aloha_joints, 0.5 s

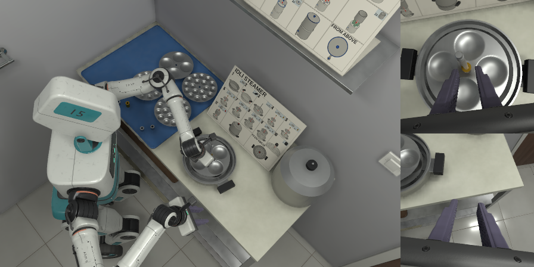R joints 138 68 -119 124 -87 65 36, 482 -245 1022, 54 20 -82, 35 -94 0, 38. L joints 112 5 -104 83 -90 91 114, 529 37 950, 33 27 -91, 64 -77 0, 31. Torso joints 289. Base. Camera 368 -603 2394, 8 46 -88, 100 -6 6
[1.948, 0.083, -1.823, 1.441, -1.569, 1.590, 1.996, 0.24, 2.407, 1.187, -2.080, 2.169, -1.525, 1.130, 0.632, 0.30, 0.289, 0.000, 0.000, 0.000]

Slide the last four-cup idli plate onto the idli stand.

[2.105, 0.027, -1.693, 1.342, -1.438, 1.761, 1.934, 0.30, 2.488, 1.143, -2.034, 2.090, -1.400, 1.212, 0.582, 0.30, 0.289, 0.000, 0.000, 0.000]
